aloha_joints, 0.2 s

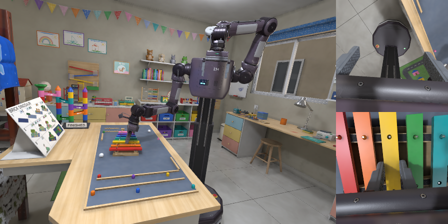R joints -7 6 22 99 13 -83 27, 410 -456 64, 13 -23 -96, -87 -49 0, 25. L joints 164 13 -124 110 -50 63 -172, 374 26 523, 0 0 -100, 0 -100 0, 110. Torso joints 832. Base. Camera 1313 33 484, -95 -24 -20, -27 96 10
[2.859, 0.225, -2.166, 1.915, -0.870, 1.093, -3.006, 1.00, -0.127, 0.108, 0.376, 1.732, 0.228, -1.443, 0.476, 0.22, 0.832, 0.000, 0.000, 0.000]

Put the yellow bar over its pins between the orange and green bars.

[2.859, 0.225, -2.167, 1.915, -0.870, 1.093, -3.007, 1.00, -0.126, 0.104, 0.374, 1.712, 0.228, -1.420, 0.477, 0.00, 0.832, 0.000, 0.000, 0.000]
